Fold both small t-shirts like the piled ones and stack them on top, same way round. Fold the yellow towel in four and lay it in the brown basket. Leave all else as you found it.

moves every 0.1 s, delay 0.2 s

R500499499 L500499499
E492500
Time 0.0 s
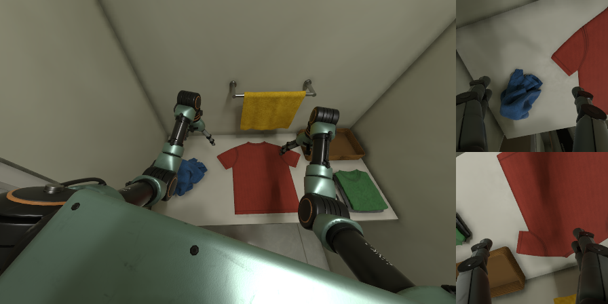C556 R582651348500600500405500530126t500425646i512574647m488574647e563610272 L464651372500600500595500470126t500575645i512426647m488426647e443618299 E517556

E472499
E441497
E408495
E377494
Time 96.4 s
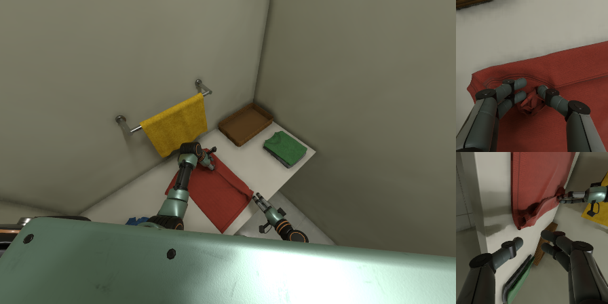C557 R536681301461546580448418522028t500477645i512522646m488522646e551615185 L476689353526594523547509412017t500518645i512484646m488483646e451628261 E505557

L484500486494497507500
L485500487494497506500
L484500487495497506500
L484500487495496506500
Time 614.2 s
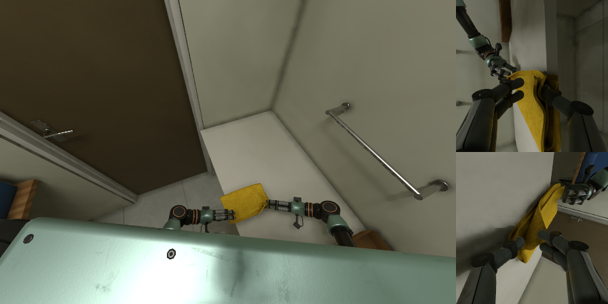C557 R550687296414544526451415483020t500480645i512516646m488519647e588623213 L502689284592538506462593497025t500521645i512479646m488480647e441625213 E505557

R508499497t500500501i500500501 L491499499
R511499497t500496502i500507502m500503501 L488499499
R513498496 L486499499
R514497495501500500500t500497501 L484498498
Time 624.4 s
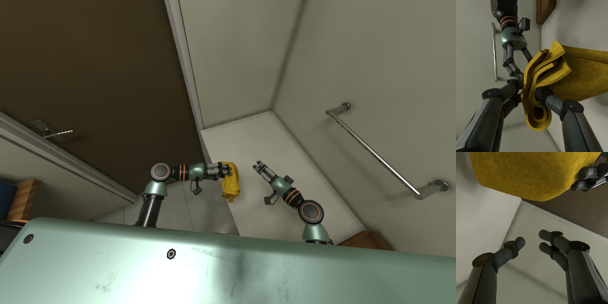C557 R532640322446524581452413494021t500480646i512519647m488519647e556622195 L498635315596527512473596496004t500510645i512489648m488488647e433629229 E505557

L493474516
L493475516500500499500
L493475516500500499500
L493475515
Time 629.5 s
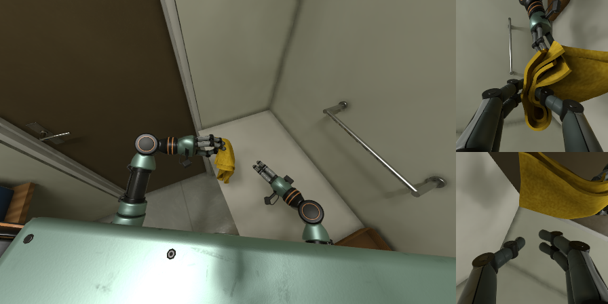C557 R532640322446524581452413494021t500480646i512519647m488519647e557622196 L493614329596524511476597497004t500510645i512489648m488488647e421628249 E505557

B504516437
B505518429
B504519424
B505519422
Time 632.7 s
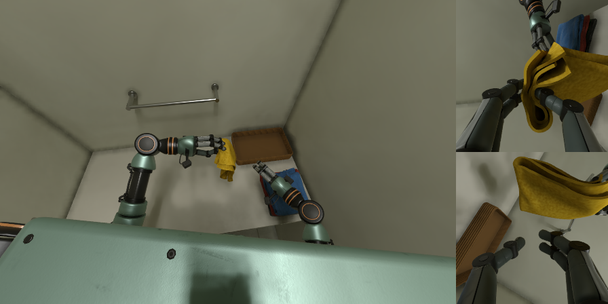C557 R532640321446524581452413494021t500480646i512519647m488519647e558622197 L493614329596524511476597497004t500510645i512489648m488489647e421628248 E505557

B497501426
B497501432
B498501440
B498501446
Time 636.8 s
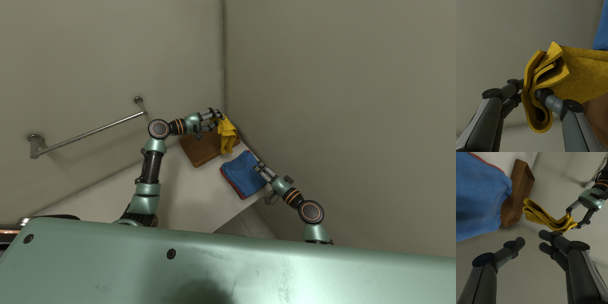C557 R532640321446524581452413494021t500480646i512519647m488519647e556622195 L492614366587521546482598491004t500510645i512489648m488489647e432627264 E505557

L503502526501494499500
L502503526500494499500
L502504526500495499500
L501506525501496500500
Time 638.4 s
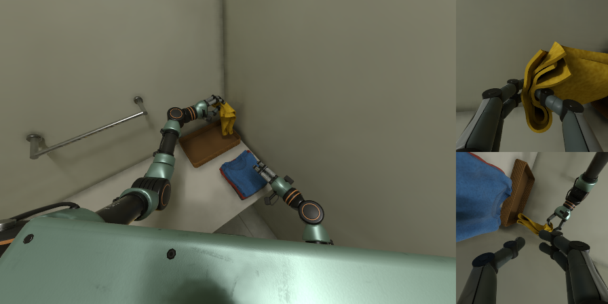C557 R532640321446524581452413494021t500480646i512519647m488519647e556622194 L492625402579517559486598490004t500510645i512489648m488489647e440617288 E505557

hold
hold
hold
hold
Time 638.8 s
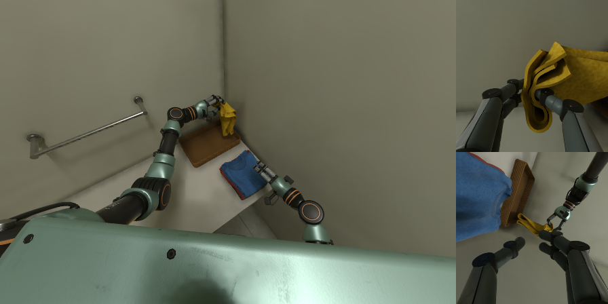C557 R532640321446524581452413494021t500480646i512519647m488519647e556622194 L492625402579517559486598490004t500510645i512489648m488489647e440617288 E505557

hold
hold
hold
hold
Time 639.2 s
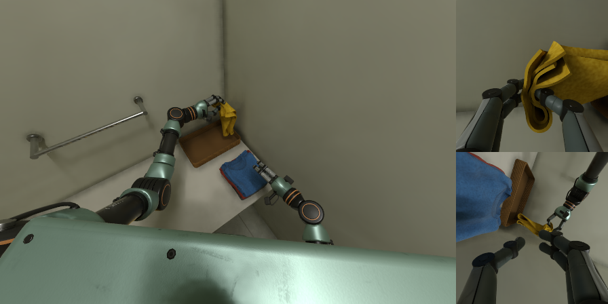C557 R532640321446524581452413494021t500480646i512519647m488519647e556622195 L492625402579517559486598490004t500510645i512489648m488489647e440617288 E505557

hold
hold
hold
hold
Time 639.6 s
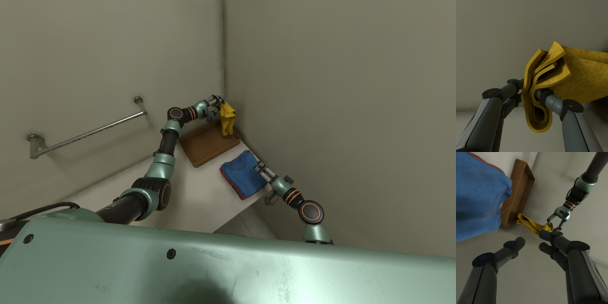C557 R532640321446524581452413494021t500480646i512519647m488519647e556622194 L492625402579517559486598490004t500510645i512489648m488489647e440617288 E505557

hold
hold
hold
hold
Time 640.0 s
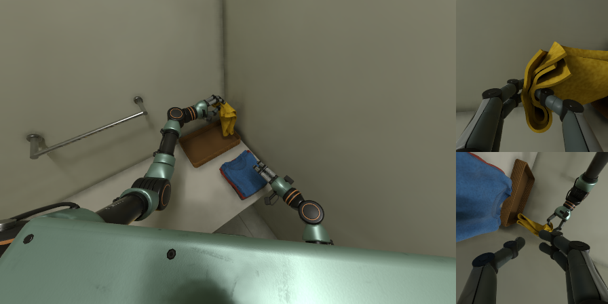C557 R532640321446524581452413494021t500480646i512519647m488519647e556622194 L492625402579517559486598490004t500510645i512489648m488489647e440617288 E505557

hold
hold
hold
hold
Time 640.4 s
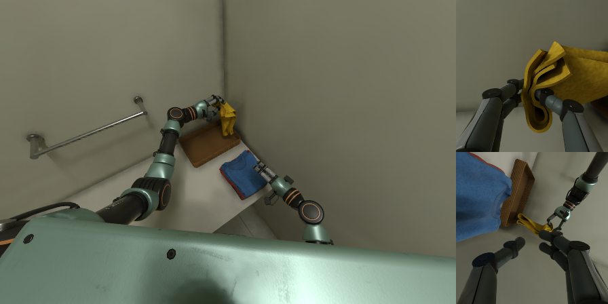C557 R532640321446524581452413494021t500480646i512519647m488519647e556622194 L492625402579517559486598490004t500510645i512489648m488489647e440617288 E505557

L501501499500499500500
L502504499500498500500
L503507499499496500500
L504509499499495501500
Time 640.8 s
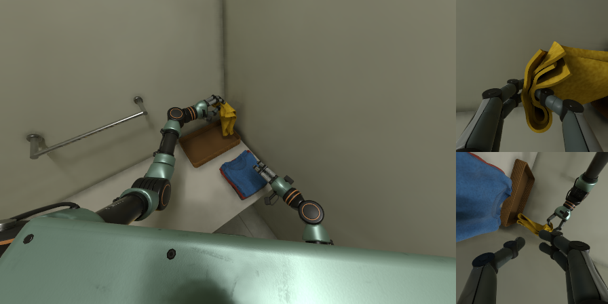C557 R532640321446524581452413494021t500480646i512519647m488519647e556622194 L492626402578517560486598490004t500510645i512489648m488489647e440617288 E505557

L505510499499495501500
L505510500499495501500
L504510500499494501500
L504510500499494501500
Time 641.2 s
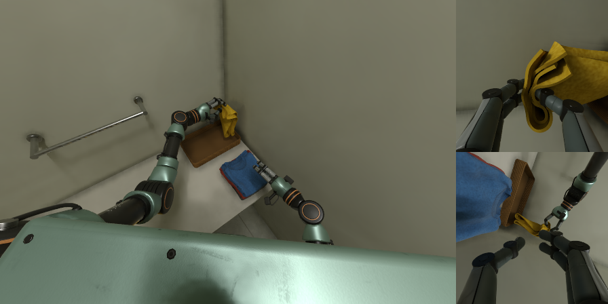C557 R532640321446524581452413494021t500480646i512519647m488519647e556622194 L494630402575519564486598488004t500510645i512489647m488489647e443619285 E505557

L504510499499494501500
L504510499499494501500
L505510499499495501500
L505509500499495500500
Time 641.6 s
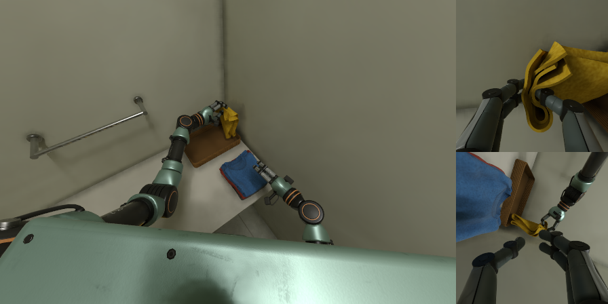C557 R532640321446524581452413494021t500480646i512519647m488519647e556622194 L495634403569521569486598485004t500510645i512489647m488489647e446620283 E505557

L503507500499496500500
L502505500500497501500
L501502499500498501500
hold
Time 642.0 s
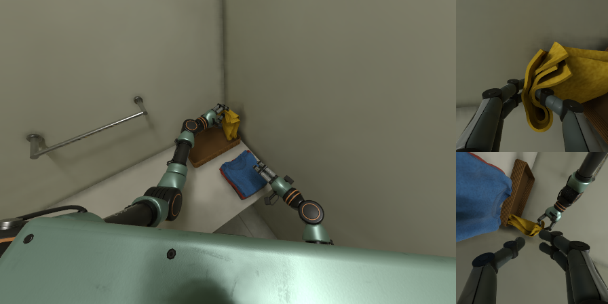C557 R532640321446524581452413494021t500480646i512519647m488519647e556622195 L497638403564522574486598483004t500510645i512490647m488489647e449621281 E505557

hold
hold
hold
hold
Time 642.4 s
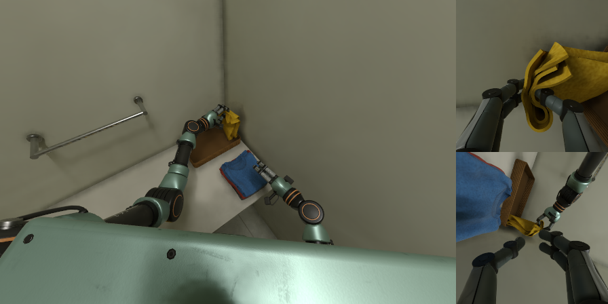C557 R532640321446524581452413494021t500480646i512519647m488519647e556622195 L497639403563523575486597482004t500510645i512490647m488489647e450621281 E505557

hold
hold
hold
hold
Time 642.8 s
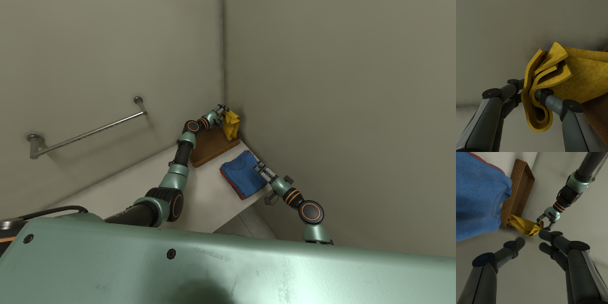C557 R532640321446524581452413494021t500480646i512519647m488519647e556622195 L497639403563523575485597482004t500510645i512490647m488489647e450621281 E505557

hold
hold
hold
hold
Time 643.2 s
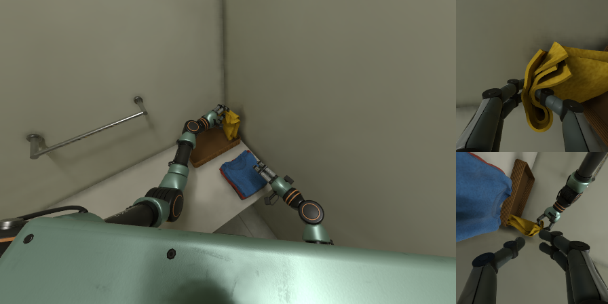C557 R532640321446524581452413494021t500480646i512519647m488519647e556622195 L497639403563523575485597483004t500510645i512490647m488489647e450621281 E505557

hold
hold
hold
hold
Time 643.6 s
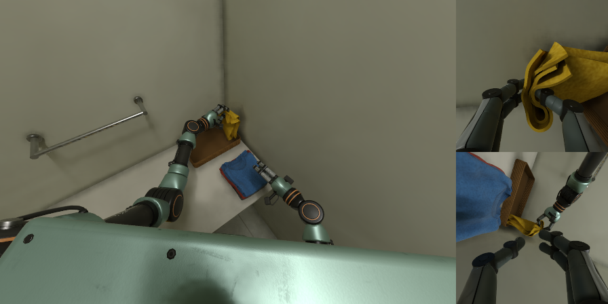C557 R532640321446524581452413494021t500480646i512519647m488519647e556622195 L497639403563523575485597483004t500510645i512490647m488489647e450621281 E505557

hold
hold
hold
hold
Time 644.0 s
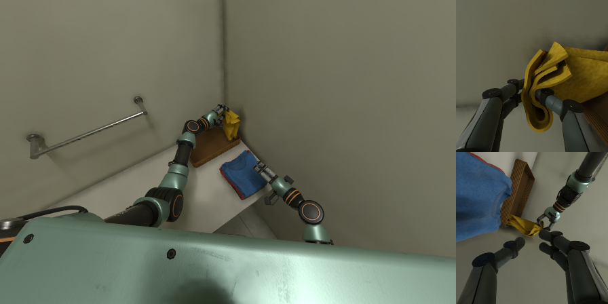C557 R532640321446524581452413494021t500480646i512519647m488519647e556622195 L497639403563523575485597483004t500510645i512490647m488489647e450621281 E505557

hold
hold
hold
L498502498
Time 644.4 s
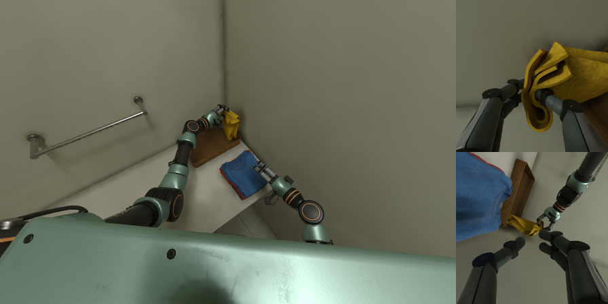C557 R532640321446524581452413494021t500480646i512519647m488519647e556622195 L497639403563523575485597483004t500510645i512490647m488489647e450621281 E505557

L495505498499501500500
L493509497498501501500
L491510496498502502500
L490512494498502502500
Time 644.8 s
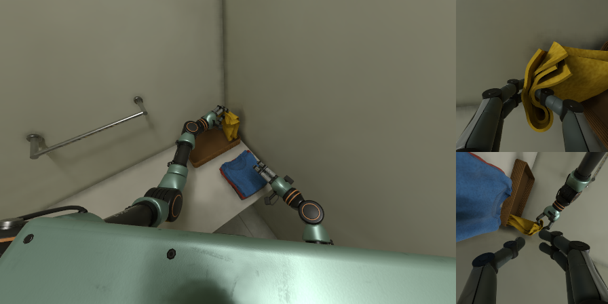C557 R532640321446524581452413494021t500480646i512519647m488519647e556622195 L496641403563524574485597482004t500510645i512490647m488489647e449621281 E505557

L489511494498502502500
L489510493497502503500
L489509493497502503500
L489509493497503503500
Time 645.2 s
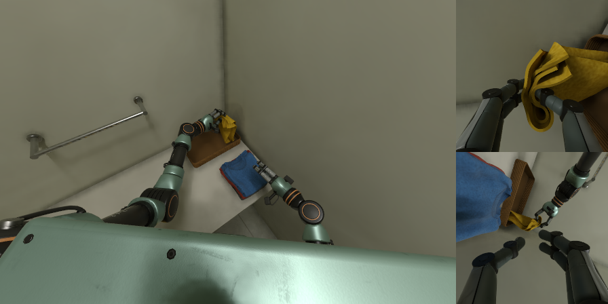C557 R532640321446524581452413494021t500480646i512519647m488519647e556622195 L492646401564528571481596479004t500510645i512490647m488489647e446621281 E505557

L489510493497503503500
L489510494497502503500
L488510493497502503500
L488509493497503503500
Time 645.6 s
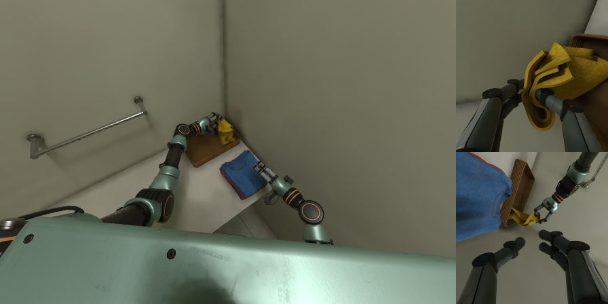C557 R532640321446524581452413494021t500480646i512519647m488519647e556622195 L488651399566533568476594476004t500510645i512490647m488489647e443622280 E505557

L489509493497503503500
L489509493497502503500
L488510493496502504500
L489509493496503504500
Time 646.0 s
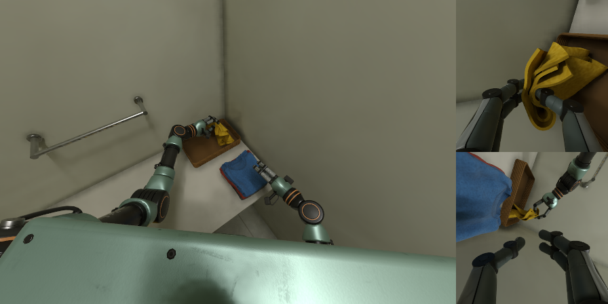C557 R532640321446524581452413494021t500480646i512519647m488519647e557622195 L483655396566539564472592473004t500510645i512490647m488489647e439622280 E505557

L489508494497503504500
L488509493497503504500
L488509493497502503500
L488509493497502503500
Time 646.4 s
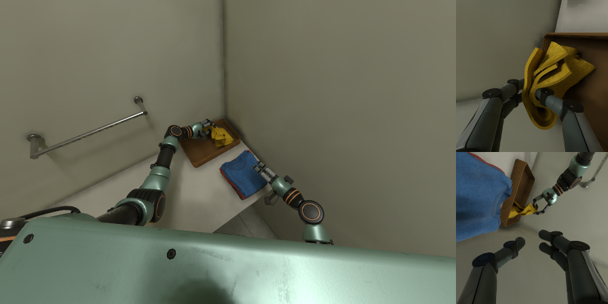C557 R532640321446524581452413494021t500480646i512519647m488519647e557622195 L478660394566546559466589470004t500510645i512490647m488489647e436622280 E505557

L489508493497502504500
L489508493496502504500
L489508493496502504500
L488508493497503505500
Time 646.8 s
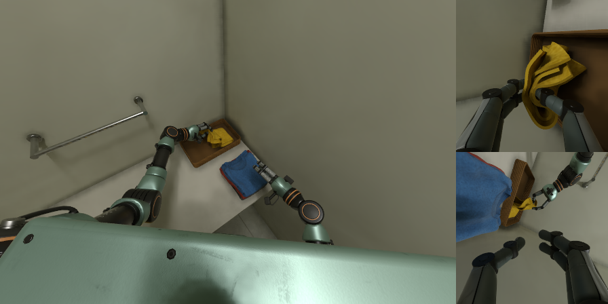C557 R532640321446524581452413494021t500480646i512519647m488519647e557622195 L473664391566551555460586467004t500510645i512490647m488489647e433621280 E505557

L488508493497503505500
L488509493496502505500
L489508493496501504500
L488508493496502505500
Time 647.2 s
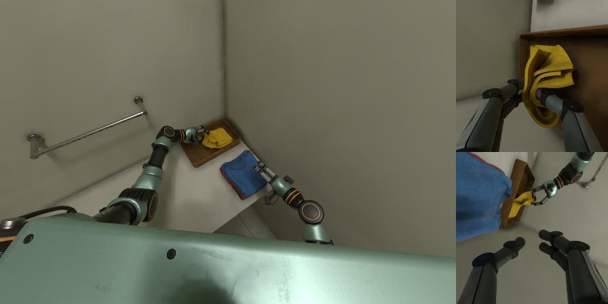C557 R532640321446524581452413494021t500480646i512519647m488519647e557622195 L468668388564558550454581465004t500510646i512490647m488489647e430621280 E505557

L489508493497502505500
L489509493497502505500
L489510492496502505500
L489510493496502505500
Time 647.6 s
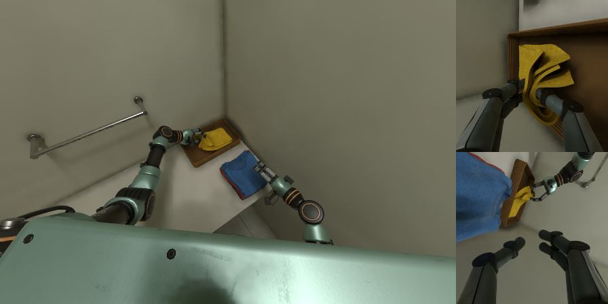C557 R532640321446524581452413494021t500480646i512519647m488519647e557622195 L463672386561564546448577462004t500511646i512490647m488489647e428620281 E505557

L491509494496501505500
L494506496498501504500
hold
hold
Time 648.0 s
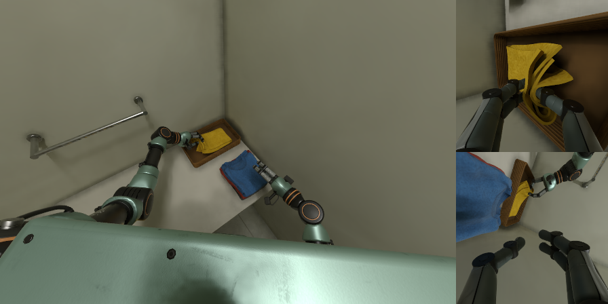C557 R532640321446524581452413494021t500480646i512519647m488519647e557622195 L459677383558571541442571459004t500511646i512490647m488489647e427620281 E505557

hold
hold
hold
L501498499
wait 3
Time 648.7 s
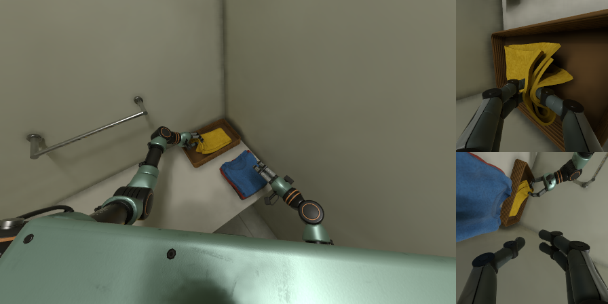C557 R532640321446524581452413494021t500480646i512519647m488519647e557622195 L459677383557571540442570459004t500511646i512490647m488489647e427620282 E505557

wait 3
L500501499499500501500
L499503499499499502500
L498504498498499503500
L497506497497499503500
L497507498497499503500
